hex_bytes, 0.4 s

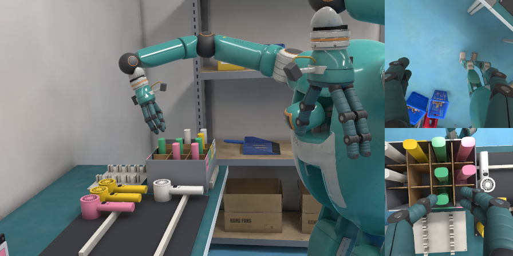R -123 298 1326, 38 92 -10, -17 -3 -99, 38, tips 0 -28 145, 12 27 147, -12 27 146. L 217 181 655, 0 100 0, -34 0 94, 126, tips 0 75 145, 12 -74 147, -12 -74 147. Base. Camera 497, -1 23 97, 100 5 0

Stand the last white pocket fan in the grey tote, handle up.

974A2984D82E49A7F0B37800800800800800800800800800800800800800800800000800800800800800800800800800800800800
